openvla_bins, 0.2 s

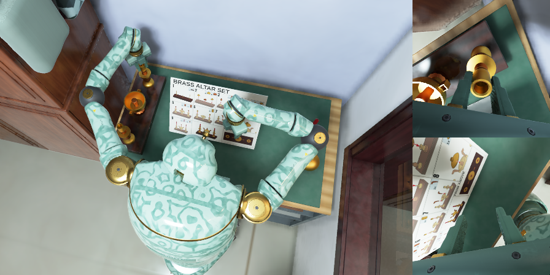R 110 -29 1265, 3 35 94, 43 85 -32, 47. L -296 -329 1456, 2 34 94, 83 -53 17, 28. Base. Camera 1444, -2 -35 -94

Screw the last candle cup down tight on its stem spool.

128 128 128 128 128 128 109 128 128 128 130 157 206 52 128 128 128
